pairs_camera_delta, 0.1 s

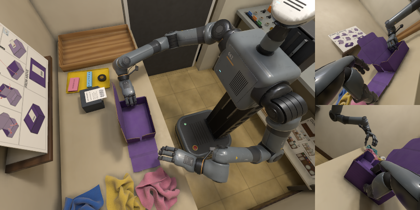R -146 -20 943, 6 70 71, 31 66 -68, 2, tips 18 42 120, 25 62 125, 6 61 125, -14 62 121. L 54 233 738, -56 24 80, 76 52 38, 67, tips 17 -4 124, 27 -88 125, 6 -88 124, -16 -89 121. Base. Camera 857, 4 -49 -87

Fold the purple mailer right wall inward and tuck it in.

R: position x=+0 y=+0 z=+0 rotation rx=-0.2 ry=+0.0 rz=+0.0 grip=-2 thumb thumb_x=+3 thumb_y=+20 thumb_z=-9 index index_x=-1 index_y=-18 index_z=-7 middle middle_x=+0 middle_y=-10 middle_z=-4 ring ring_x=+0 ring_y=-2 ring_z=-1 | L: position x=-8 y=-4 z=+0 rotation rx=+0.3 ry=-0.9 rz=-0.1 grip=-1 thumb thumb_x=+0 thumb_y=-1 thumb_z=+0 index index_x=+0 index_y=+0 index_z=+0 middle middle_x=+0 middle_y=+0 middle_z=+0 ring ring_x=+0 ring_y=+0 ring_z=+0 | base forward=+0 left=+0 turn_left=+0.0
